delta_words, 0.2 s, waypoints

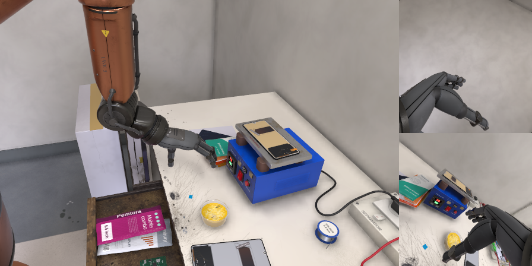R -12 450 553, 20 97 13, 98 -20 -1, 81, tips 13 -10 103, 18 89 104, 4 89 105, -11 90 102. L -744 241 855, 57 -4 82, 80 24 -55, 81, tips 13 10 103, 18 -89 104, 3 -89 105, -11 -90 102. Camera 591, 1 56 83, 100 -2 0

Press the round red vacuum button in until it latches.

done
